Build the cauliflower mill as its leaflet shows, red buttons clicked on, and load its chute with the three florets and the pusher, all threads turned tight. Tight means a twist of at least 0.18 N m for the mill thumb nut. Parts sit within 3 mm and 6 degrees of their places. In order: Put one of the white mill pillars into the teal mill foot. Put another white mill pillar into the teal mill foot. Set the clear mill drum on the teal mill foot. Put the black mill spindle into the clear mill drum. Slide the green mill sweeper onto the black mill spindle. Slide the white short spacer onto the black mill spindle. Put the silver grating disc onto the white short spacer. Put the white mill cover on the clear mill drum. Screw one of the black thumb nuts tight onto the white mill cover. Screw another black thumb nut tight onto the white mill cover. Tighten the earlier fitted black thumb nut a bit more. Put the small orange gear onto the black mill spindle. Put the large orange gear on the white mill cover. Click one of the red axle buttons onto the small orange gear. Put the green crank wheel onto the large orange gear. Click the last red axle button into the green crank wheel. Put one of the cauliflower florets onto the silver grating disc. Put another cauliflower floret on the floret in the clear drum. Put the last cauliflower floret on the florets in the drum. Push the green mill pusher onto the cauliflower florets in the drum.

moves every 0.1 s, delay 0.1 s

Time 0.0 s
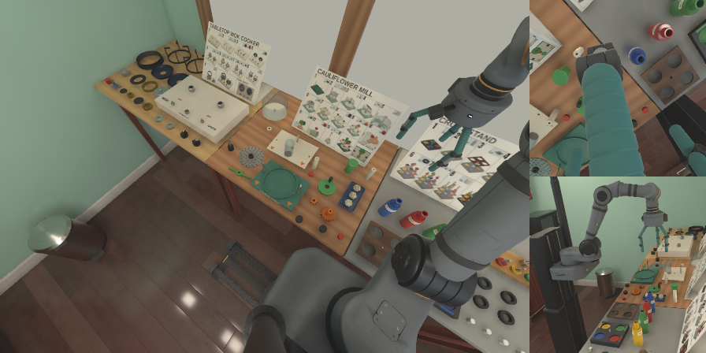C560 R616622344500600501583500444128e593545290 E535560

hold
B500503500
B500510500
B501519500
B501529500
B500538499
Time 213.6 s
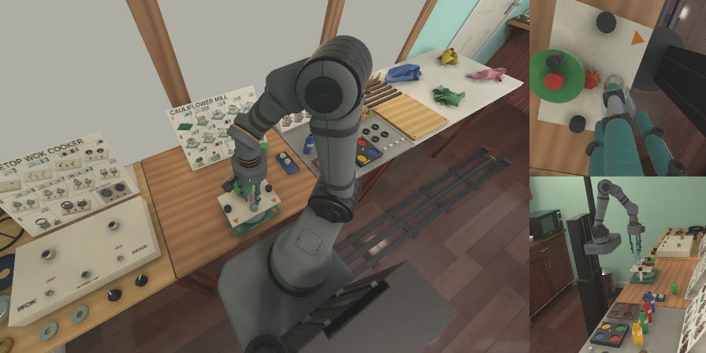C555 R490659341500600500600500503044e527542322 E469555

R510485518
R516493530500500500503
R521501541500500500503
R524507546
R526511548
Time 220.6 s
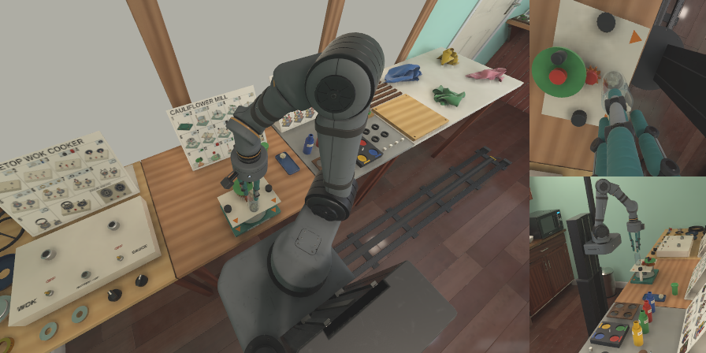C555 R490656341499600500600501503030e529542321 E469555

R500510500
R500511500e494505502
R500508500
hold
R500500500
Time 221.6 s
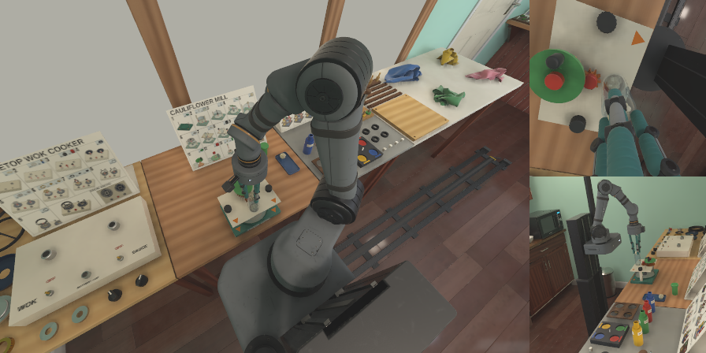C555 R490660341499600500600501503035e526543323 E469555

hold
hold
hold
hold
hold
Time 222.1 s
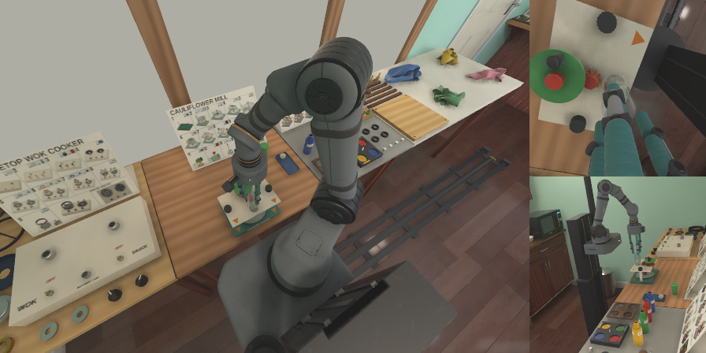C555 R490660341499600500600501503044e526543323 E469555

R501492502
R503484505
R507485516
R511492528500500499503
R516500540500500499503
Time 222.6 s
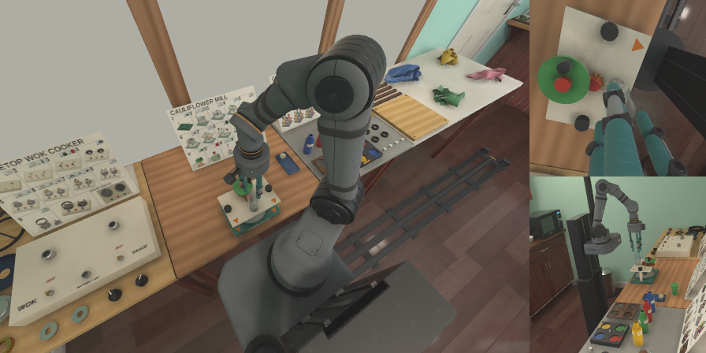C555 R492655346499600500600501503044e529542322 E469555

R518505546
R520508548
R520510548
R520512548
R519514548
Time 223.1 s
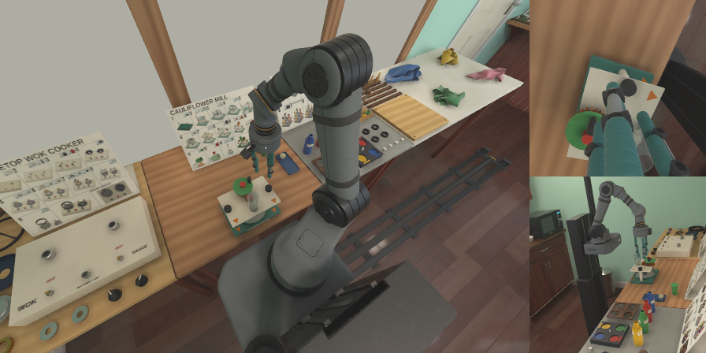C555 R502659373500600499600500503047e529547337 E469555

R519516548
R519517547
R518518547
R518519546
R518521545
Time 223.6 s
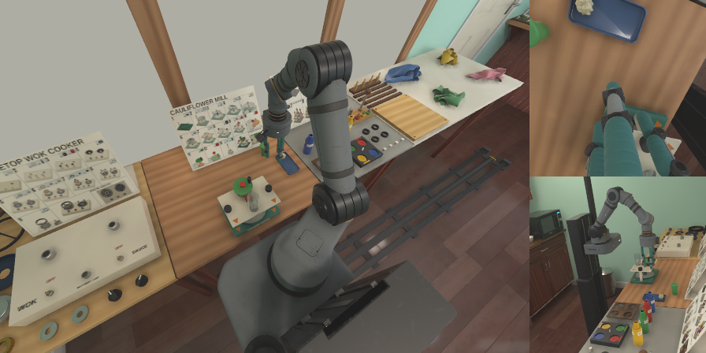C555 R512667396500600499600500503047e529555352 E469555

R518523545
R517525544
R516528542
R513532537e504536528
R510534530e504536522
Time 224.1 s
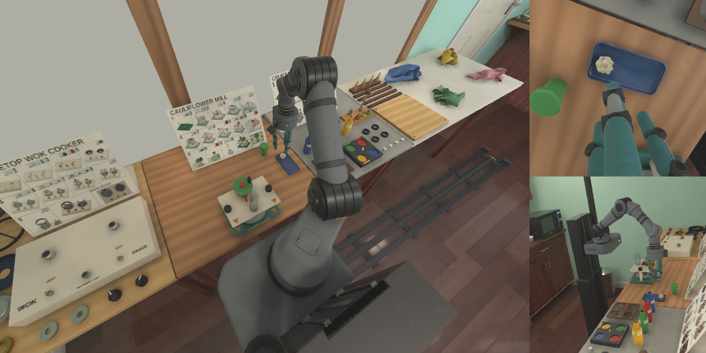C555 R522682420500600499600500503047e531574374 E469555

R506531518e501527516
R502525508e499517510
R499515502e499509504
hold
R499500500
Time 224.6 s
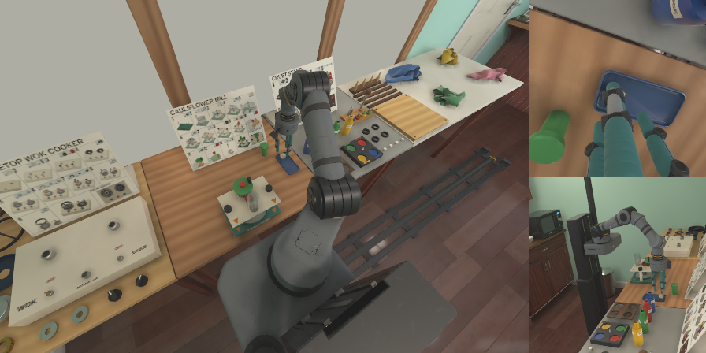C555 R523693425500600500600500503047e532583379 E469555

hold
R500502500
R500512500
R500522501
R499525501
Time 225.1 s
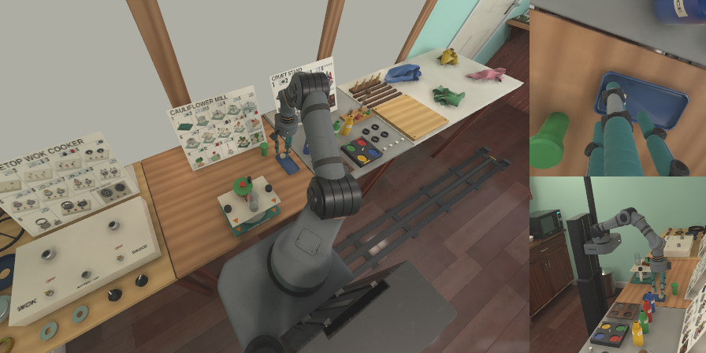C555 R523698426500600500600500503047e531586381 E469555

R499521501
R500512500
hold
hold
R499500500500500501479
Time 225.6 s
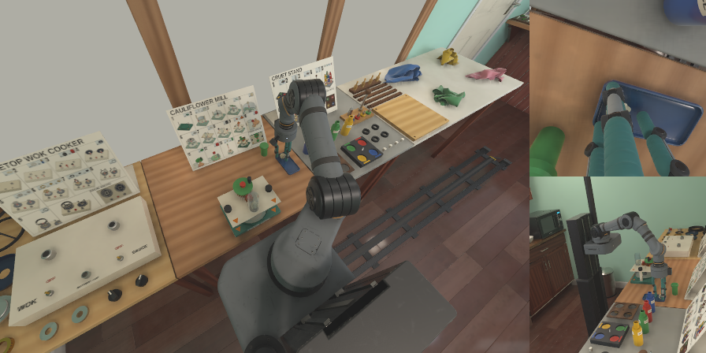C555 R523704426500600500600500503047e531590382 E469555

hold
hold
hold
hold
hold
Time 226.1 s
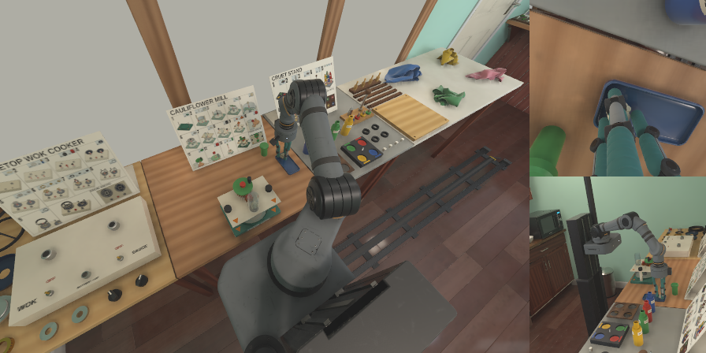C555 R523704426499600500600501503030e531590382 E469555

hold
R500500500500500500495
hold
hold
hold
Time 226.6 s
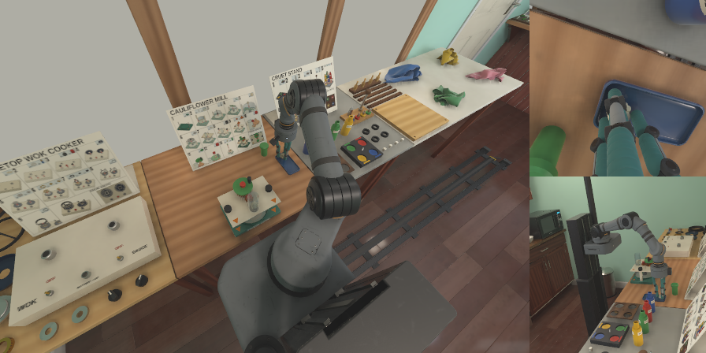C555 R523704426499600500600501503030e531590382 E469555

hold
R500488499
R499476496
R495466488
R492463478
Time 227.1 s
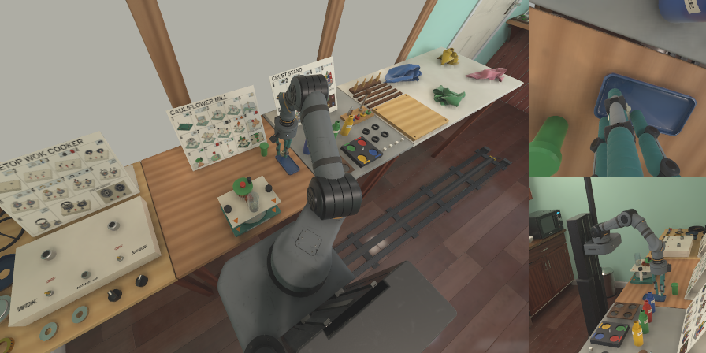C555 R523697424499600501600501503030e532586380 E469555

R488464470
R486466464
R484469461
R484470459
R483472458e497473466
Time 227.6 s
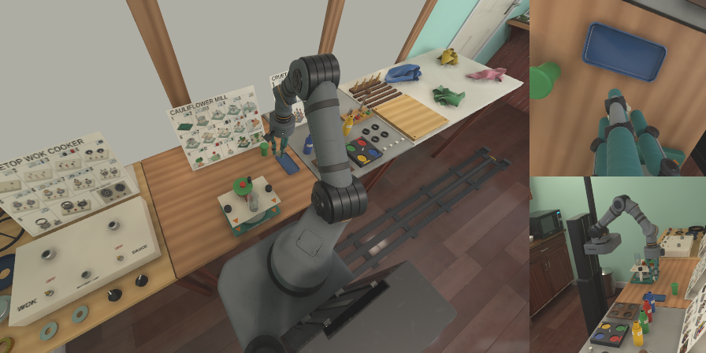C555 R516678407499600502600501503030e530567366 E469555

R483473458498500499500e497477466
R483475457
R482476457
R482477456
R482477456
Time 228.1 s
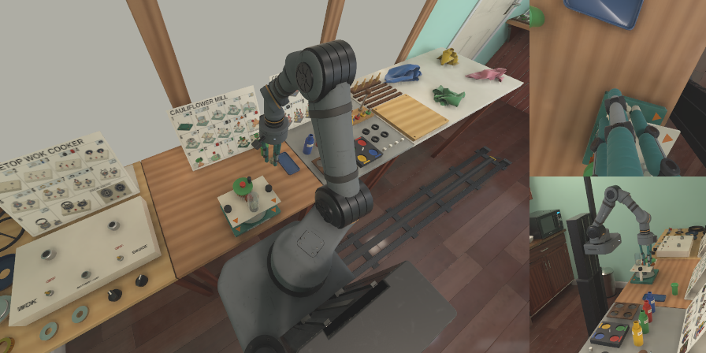C555 R506663382500600501600500503030e529551343 E469555

R482479455
R481480455
R481481454
R481483454
R481486454
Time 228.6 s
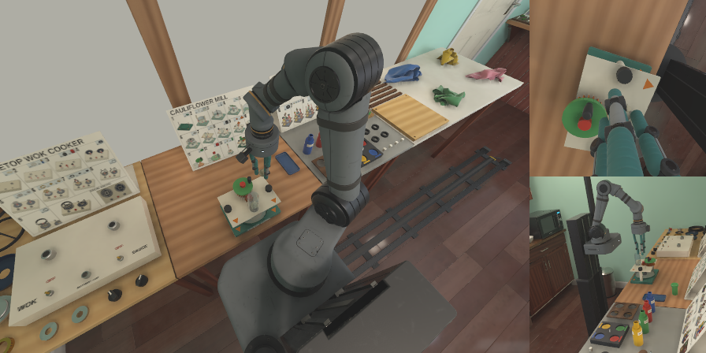C555 R497653360500600501600500503030e530544328 E469555

R482490456
R485497464
R489504474
R494512486
R498517495
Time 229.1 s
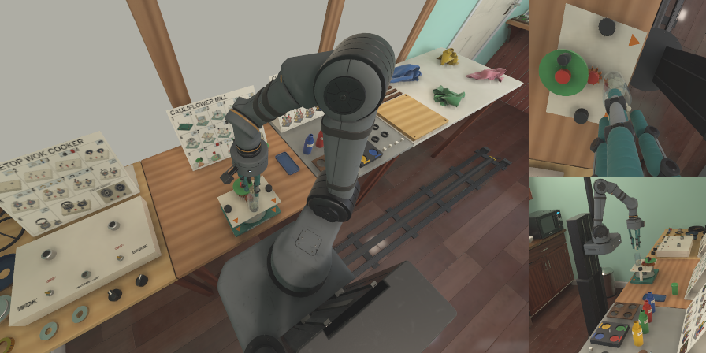C555 R490652341500600500600500503030e531541320 E469555

R499512499
R499504500
hold
hold
R500505501
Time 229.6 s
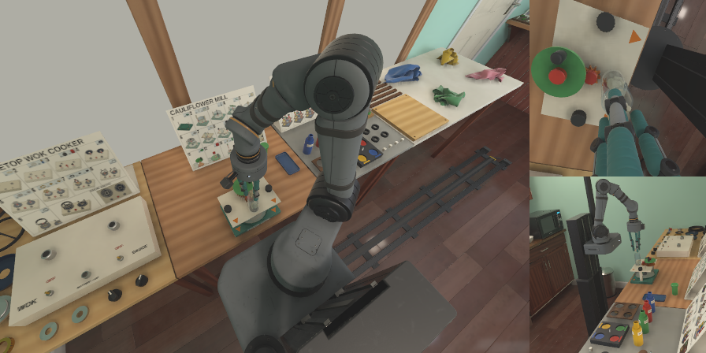C555 R490655341500600500600500503030e529542321 E469555

R500510501
R501511500
R500509500
R500505500
hold
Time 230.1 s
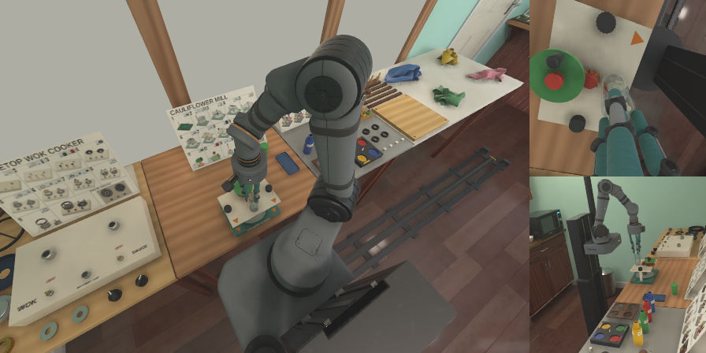C555 R490660341500600499600500503030e526543323 E469555

R500500500
hold
R500500500500500500514
hold
hold
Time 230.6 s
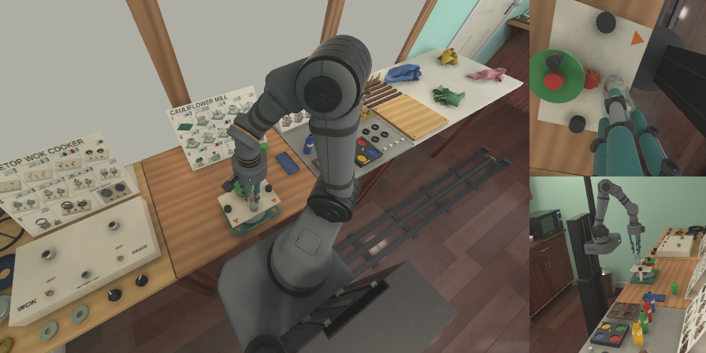C555 R490660341500600500600500503034e525543323 E469555

hold
hold
hold
hold
R500492502
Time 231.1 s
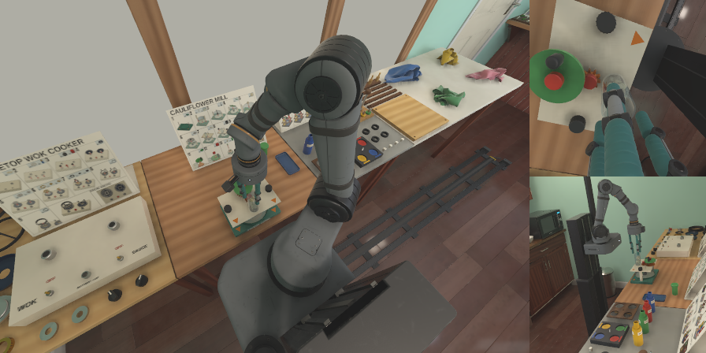C555 R490660341500600500600500503044e525543323 E469555

R501484506
R502484518
R504489531500500500520
R504495543
R505500549
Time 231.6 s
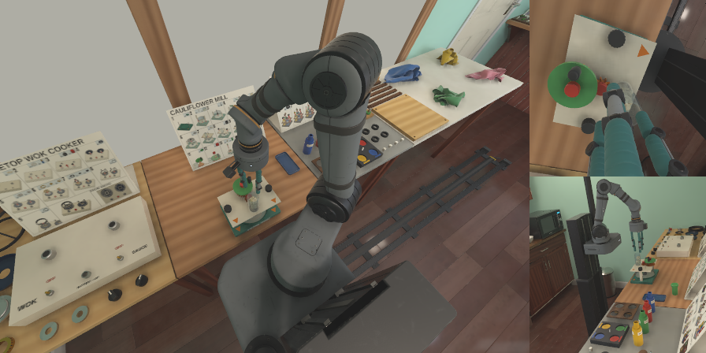C555 R491654351499600499600501503046e528542324 E469555

R506504552
R506506552
R506508552
R505510552e493518532
R505512552
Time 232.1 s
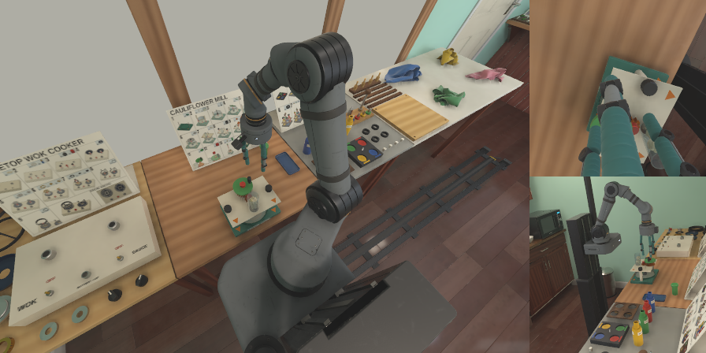C555 R494657381500600499600500503064e523549343 E469555

R506513551
R505514551
R505515551
R505517550
R505519549
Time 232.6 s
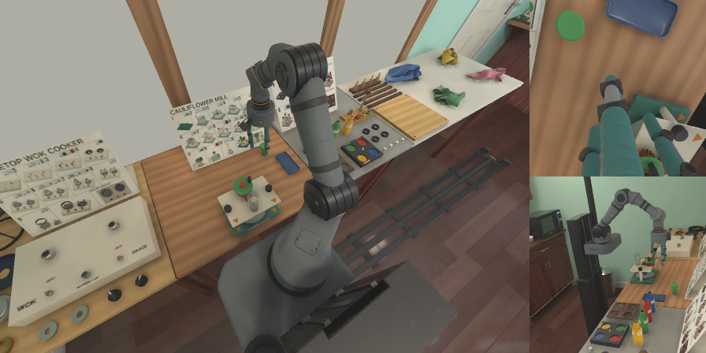C555 R497663406500600498600500503064e520559359 E469555

R504522548
R504525546
R503529540
R502531532
R501529519
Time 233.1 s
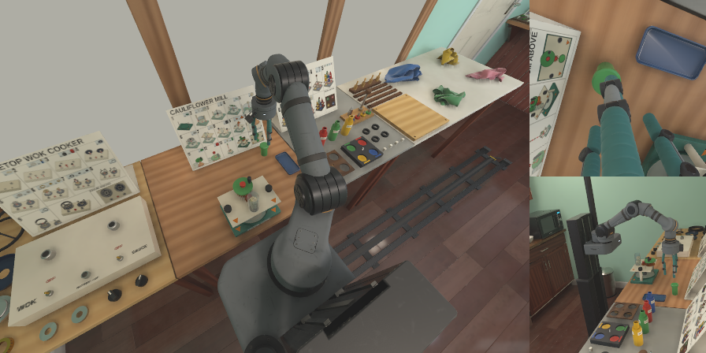C555 R499678430500600498600500503064e516580380 E469555

R500525508
R499515502
hold
hold
hold
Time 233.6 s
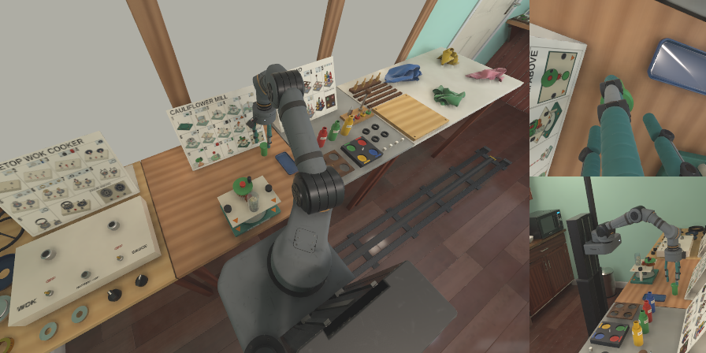C555 R499685432500600500600500503064e515585382 E469555

R499510500
R499520499
R499523500
R499519500
R500511500
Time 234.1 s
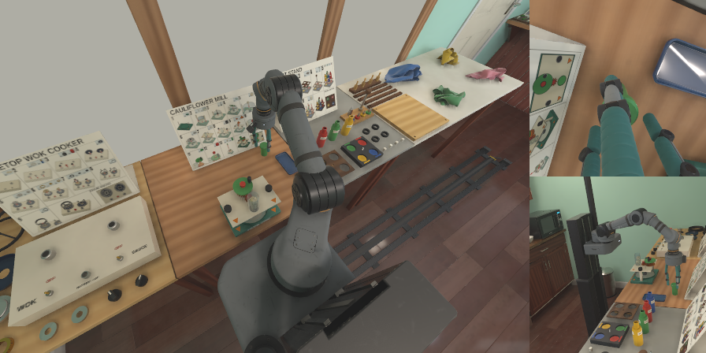C555 R499693432500600500600500503064e514590384 E469555

hold
hold
R500500500500500500467
hold
hold
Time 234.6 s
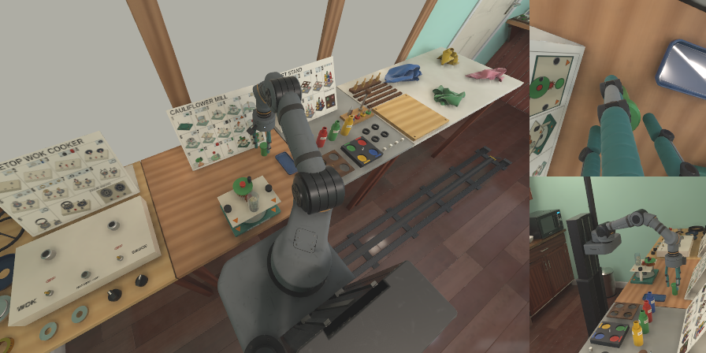C555 R499694432500600500600500503061e514590384 E469555

hold
hold
hold
hold
hold
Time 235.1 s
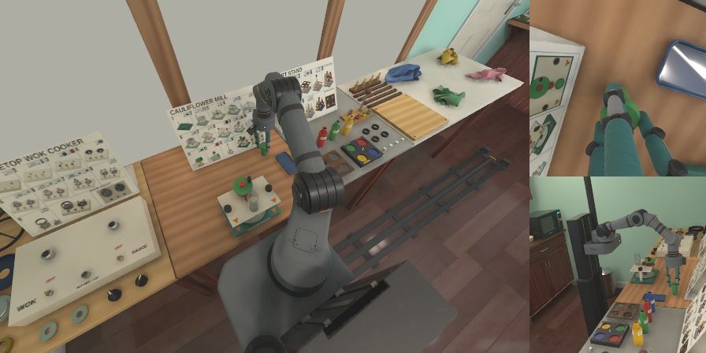C555 R499694432500600500600500503043e514590384 E469555

hold
hold
R499488498
R499475494e504484491
R499466484
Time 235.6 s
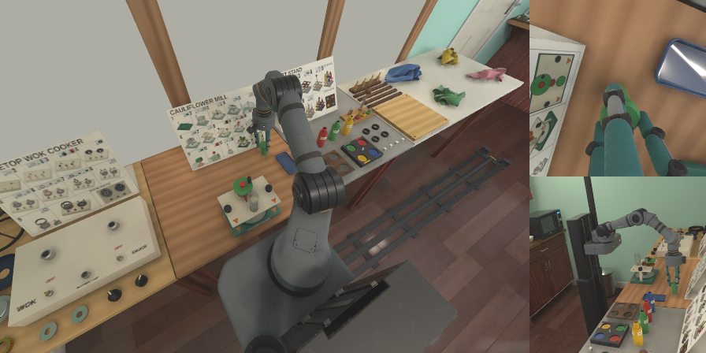C555 R499689431500600500600500503043e515587382 E469555

R498463473
R496463465
R495465461
R495468458
R496470456
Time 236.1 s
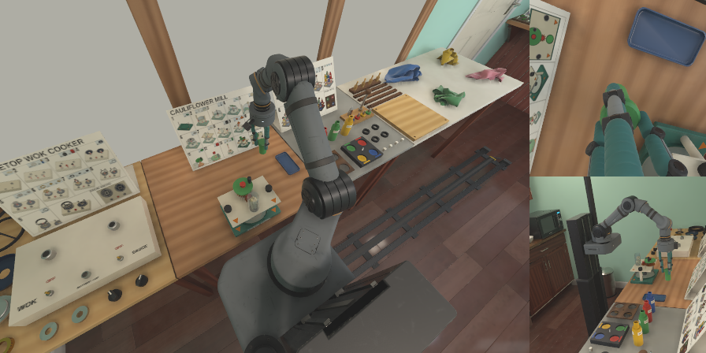C555 R497672416500600501600500503043e518570370 E469555

R496472456
R495473455
R495474454
R495474454
R495475453
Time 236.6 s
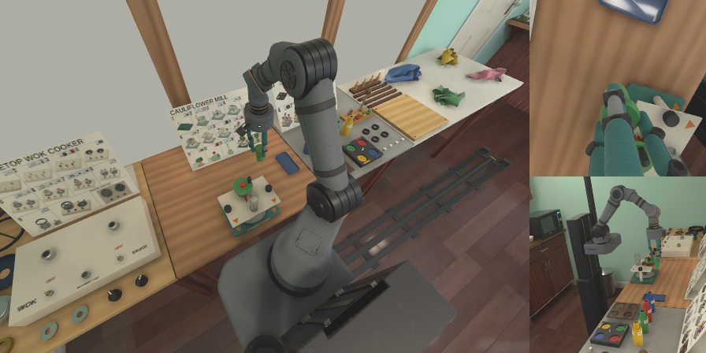C555 R495656390500600501600500503043e522551346 E469555

R495476453
R495477453
R494479452
R494480451
R494481451
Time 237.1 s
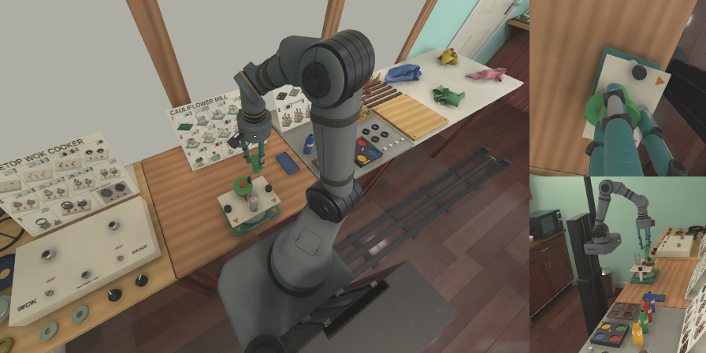C555 R492644364499600501600500503043e530542327 E469555

R494484451
R495488453
R496496462
R497504473
R498512485
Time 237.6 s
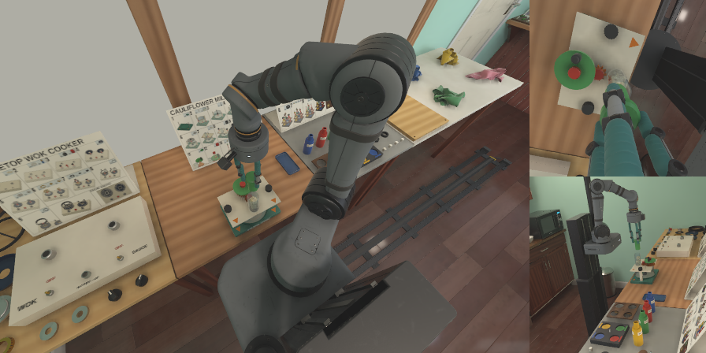C555 R490640343500600501600500503043e537540317 E469555

R498517494
R499512499
hold
hold
hold
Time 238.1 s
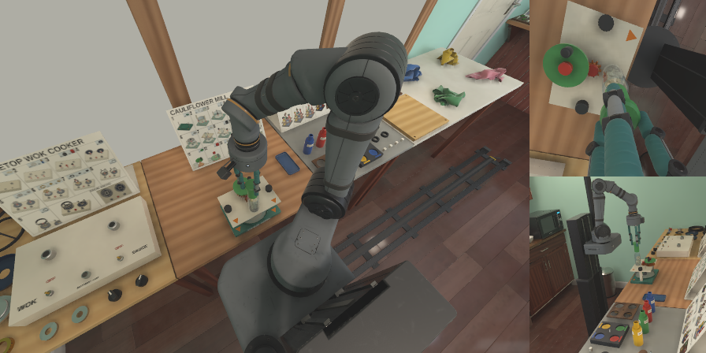C555 R490644341500600499600500503043e535540318 E469555

R501506500501500500500
R501513500
R500514500
R500511500500500501500
R499512501
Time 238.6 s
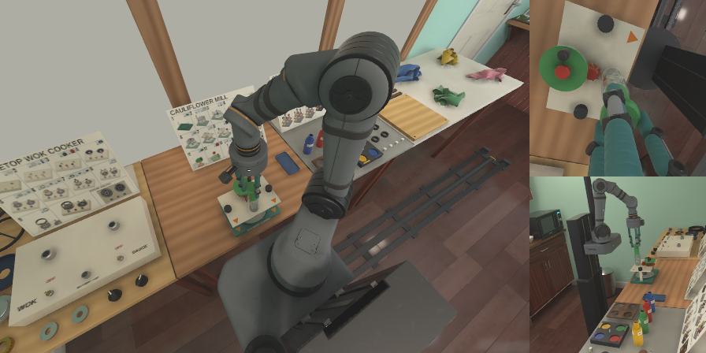C555 R490649341500600500600500503043e533540319 E469555

R500513501
R500509501
hold
hold
hold
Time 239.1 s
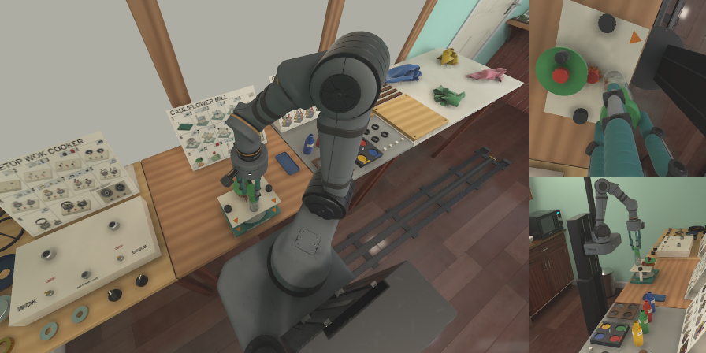C555 R490653342499600500600501503043e530541321 E469555

hold
R499501500500500500516
hold
R500500500
hold
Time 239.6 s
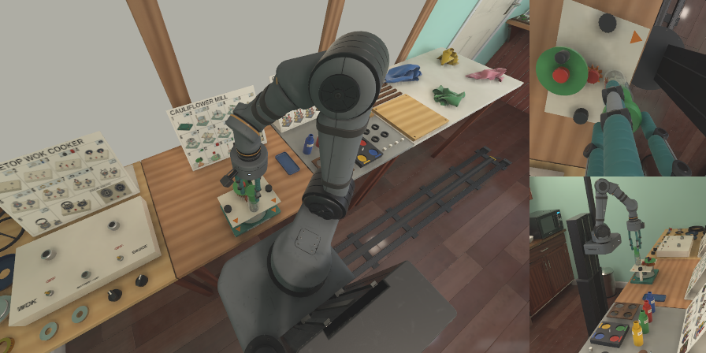C555 R490653341499600500600501503058e530541321 E469555

hold
hold
hold
hold
R500488500
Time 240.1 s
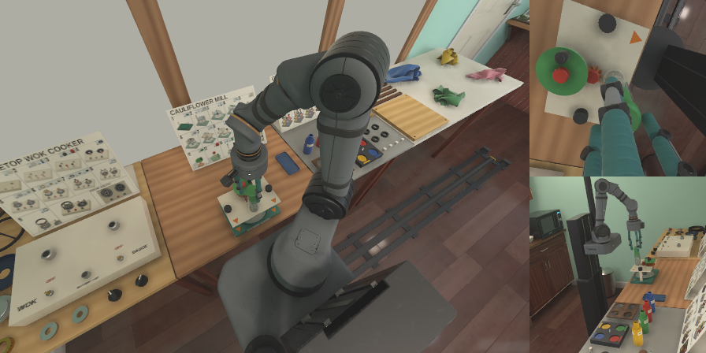C555 R490653342499600500600501503060e530541321 E469555

R501477501
R504471504
R508471509500500499540
R516473519500500499540
R524477528500500499540
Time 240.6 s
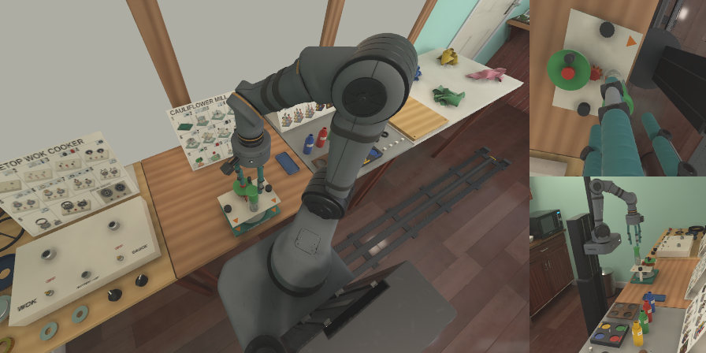C555 R493639346499600501600501503065e539540317 E469555

R530483533499500499540
R532489536500500499537
R531497535
R528503532
R521509523
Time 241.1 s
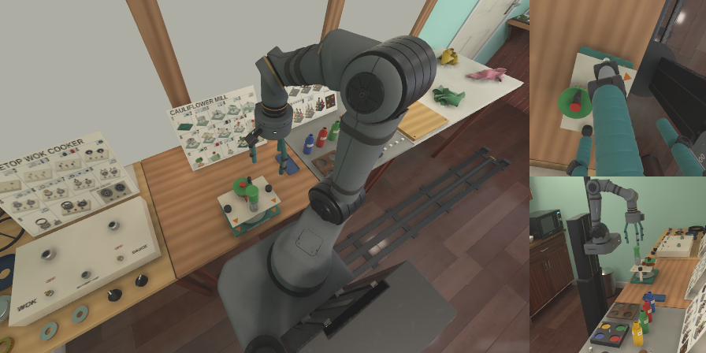C555 R509635363499600500600501503108e541540318 E469555

R513513514
R505509506
R501503502500500500500
hold
hold
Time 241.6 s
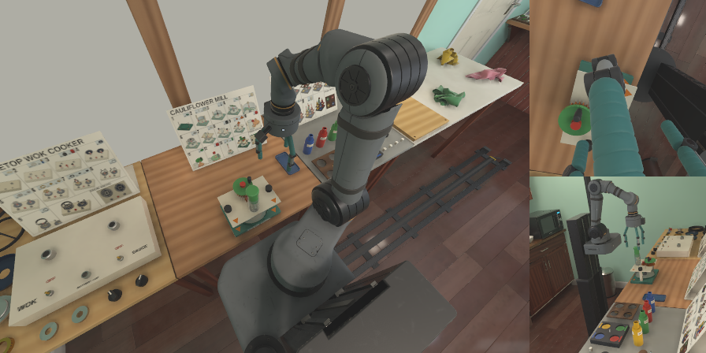C555 R512638367499600499600501504110e540541321 E469555

hold
hold
hold
hold
hold
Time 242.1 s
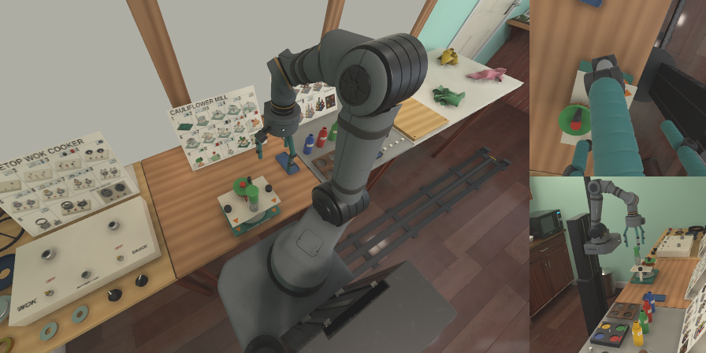C555 R512638367500600500600501503110e540541321 E469555

hold
hold
hold
hold
hold
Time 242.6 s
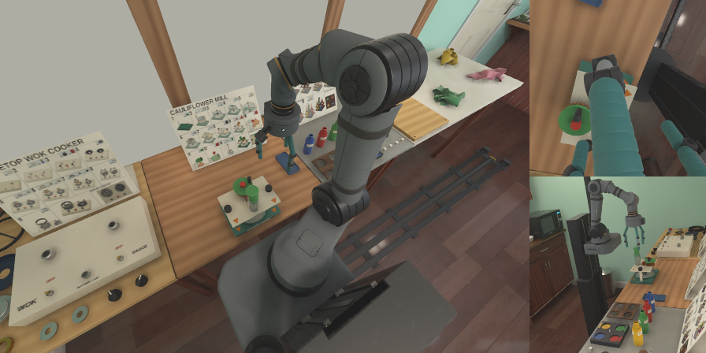C555 R512638367500600500600501503110e540541321 E469555

hold
hold
hold
hold
hold
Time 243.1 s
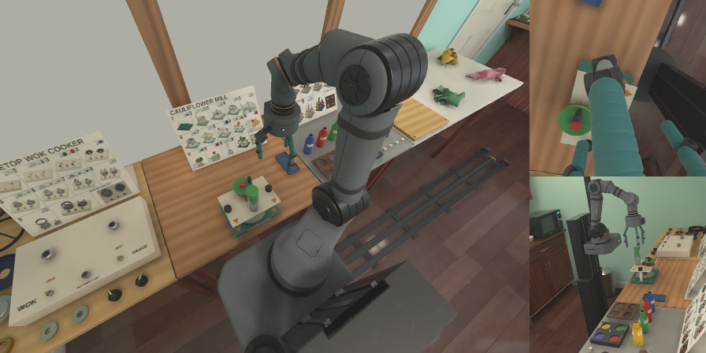C555 R512638367499600500600501503110e540541321 E469555

done
